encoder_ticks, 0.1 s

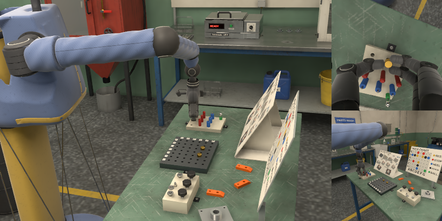R joints 96 1 -112 90 -68 6 85, 705 186 36, -1 0 -100, -8 100 0, 10, tips 0 -16 158, 15 16 159, -15 16 159. Torso joints 749. Base. Camera 871 -1678 945, -15 90 -42, 99 14 -6
3141,2058,775,3070,1274,2121,3012,10,0,-16,158,15,16,159,-15,16,159,749,0,0,2048

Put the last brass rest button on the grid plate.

3157,2078,786,3094,1262,2130,3014,8,0,-15,157,15,15,159,-15,15,159,749,0,0,2048
